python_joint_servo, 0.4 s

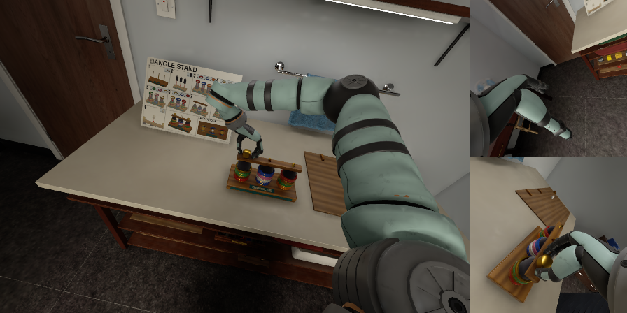R joints 108 73 -105 87 -132 136 -65, 504 -400 138, 0 0 -100, -70 -71 0, 30, tips 13 18 105, 18 61 106, 4 60 105. L joints -25 84 80 131 134 -111 68, 337 400 306, 0 0 -100, -100 0 0, 81, tips 13 10 103, 18 -89 104, 3 -90 105. Torso joints 162. Base. Head -37 31. Camera 188 -53 522, 55 -51 -66, -58 -80 14
right.servo_j([1.892, 1.270, -1.831, 1.517, -2.299, 2.369, -1.139])
right.gripper.move(0.030)
right.move_thumb(0.013, 0.018, 0.105)
right.move_index(0.018, 0.061, 0.106)
right.move_middle(0.004, 0.060, 0.105)
left.servo_j([-0.439, 1.461, 1.390, 2.293, 2.332, -1.940, 1.193])
left.gripper.move(0.081)
left.move_thumb(0.013, 0.010, 0.103)
left.move_index(0.018, -0.089, 0.104)
left.move_middle(0.003, -0.090, 0.105)
torso.move(0.162)
base.move(0.000, 0.000, 0.000)
head.move(-0.642, 0.540)

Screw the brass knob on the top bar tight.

right.servo_j([1.926, 1.469, -1.833, 1.936, -2.519, 1.990, -1.494])
right.move_thumb(0.013, 0.017, 0.105)
right.move_middle(0.004, 0.061, 0.105)
left.servo_j([-0.439, 1.462, 1.393, 2.292, 2.334, -1.942, 1.194])
head.move(-0.640, 0.541)
